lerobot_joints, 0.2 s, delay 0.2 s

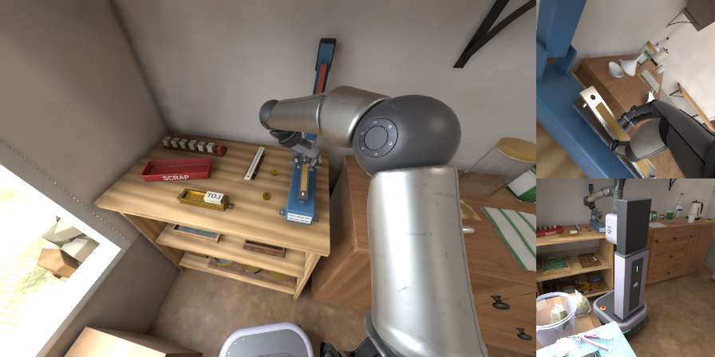R joints 138 5 23 77 -51 -90 137, 532 -177 907, 6 -4 -100, -28 -96 3, 22, tips 13 22 104, 20 56 105, 5 56 105, -8 36 47. Torso joints 609. Base. Head -7 46. Camera 131 -11 1283, 69 -8 -72, -12 -99 0
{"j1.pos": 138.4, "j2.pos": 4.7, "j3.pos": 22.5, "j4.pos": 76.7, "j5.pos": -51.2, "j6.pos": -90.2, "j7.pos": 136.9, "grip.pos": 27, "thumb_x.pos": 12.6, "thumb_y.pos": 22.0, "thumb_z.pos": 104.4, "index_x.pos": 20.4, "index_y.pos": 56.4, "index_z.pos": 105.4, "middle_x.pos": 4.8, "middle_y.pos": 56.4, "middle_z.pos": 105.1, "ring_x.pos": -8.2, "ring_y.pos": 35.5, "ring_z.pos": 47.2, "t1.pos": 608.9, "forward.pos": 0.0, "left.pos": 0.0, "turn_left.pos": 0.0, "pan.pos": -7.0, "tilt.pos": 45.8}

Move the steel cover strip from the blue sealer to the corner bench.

{"j1.pos": 135.4, "j2.pos": 4.5, "j3.pos": 22.9, "j4.pos": 69.3, "j5.pos": -49.1, "j6.pos": -96.5, "j7.pos": 129.6, "grip.pos": 9, "thumb_x.pos": 13.6, "thumb_y.pos": 31.8, "thumb_z.pos": 101.4, "index_x.pos": 19.7, "index_y.pos": 51.2, "index_z.pos": 104.2, "middle_x.pos": 5.4, "middle_y.pos": 52.0, "middle_z.pos": 103.9, "ring_x.pos": -8.2, "ring_y.pos": 35.6, "ring_z.pos": 47.1, "t1.pos": 609.0, "forward.pos": 0.0, "left.pos": 0.1, "turn_left.pos": 0.0, "pan.pos": -7.0, "tilt.pos": 45.8}
